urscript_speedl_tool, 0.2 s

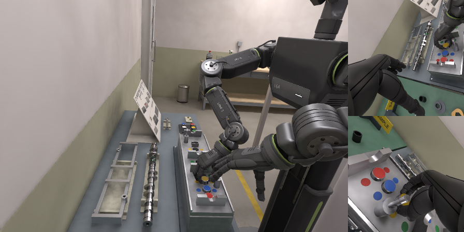R 152 485 572, 0 100 0, -97 0 -25, 22, tips 13 21 104, 20 55 105, 6 57 105, -8 35 50, -18 34 45. L 168 303 346, 0 100 0, 79 0 -61, 81, tips 13 10 103, 18 -89 104, 3 -90 105, -11 -90 102, -24 -88 86. Base. Camera 1454, 3 40 92, 100 -8 0

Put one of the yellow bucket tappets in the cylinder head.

speedl(in_tool([0.000, 0.000, 0.000, 0.00, 0.00, 0.00]), a=5) # right
rq_move(190) # right
set_thumb([-0.004, -0.029, 0.004]) # right
set_index([0.002, 0.013, 0.003]) # right
set_middle([0.000, 0.017, 0.006]) # right
set_ring([0.000, 0.000, 0.000]) # right
set_little([0.000, 0.000, 0.000]) # right
speedl(in_tool([0.000, 0.000, 0.000, 0.00, 0.00, 0.00]), a=5) # left
rq_move(0) # left
set_thumb([0.000, 0.000, 0.000]) # left
set_index([0.000, 0.000, 0.000]) # left
set_middle([0.000, 0.000, 0.000]) # left
set_ring([0.000, 0.000, 0.000]) # left
set_little([0.000, 0.000, 0.000]) # left
set_base([0.000, 0.000, 0.00])
